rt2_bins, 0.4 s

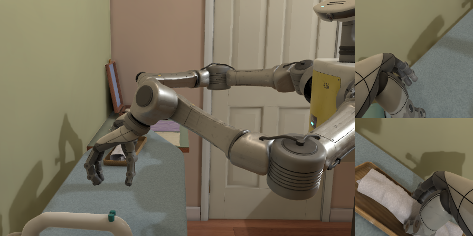R 748 -291 909, 0 0 -100, 100 -9 0, 34, tips 14 23 134, 25 74 135, 6 73 135, -12 72 132. L 739 260 987, 0 0 -100, -97 26 0, 58, tips 12 -14 134, 25 -88 135, 7 -88 135, -11 -88 131. Base. Camera 641 1278 1367, -5 -97 -22, -100 5 1

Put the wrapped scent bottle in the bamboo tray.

0 128 129 128 128 128 128 208 128 128 128 128 128 128 128 128 128 128 128 128 128 128 128 128 128 128 113 128 128 128 128 128 128 128 128 128 128 128 128 128 128 128
